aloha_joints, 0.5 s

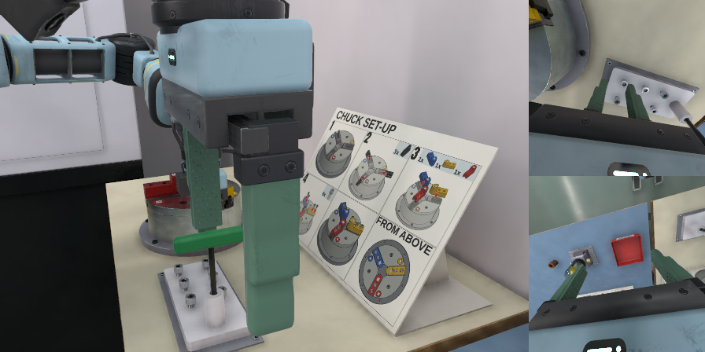R joints 4 113 16 125 -66 85 -142, 312 -388 300, 0 0 -100, 0 100 0, 110. L joints 99 26 -106 106 -95 74 86, 399 86 87, 0 0 -100, 10 -100 0, 32. Torso joints 509. Base. Camera 255 -598 413, 34 89 -31, 93 -36 -2
[1.728, 0.459, -1.851, 1.857, -1.660, 1.299, 1.508, 0.29, 0.069, 1.967, 0.278, 2.182, -1.153, 1.480, -2.475, 1.00, 0.509, 0.000, 0.000, 0.000]

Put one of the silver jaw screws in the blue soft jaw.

[1.689, 0.401, -1.854, 1.834, -1.699, 1.289, 1.737, 0.29, 0.068, 1.967, 0.278, 2.182, -1.153, 1.479, -2.475, 1.00, 0.509, 0.000, 0.000, 0.000]
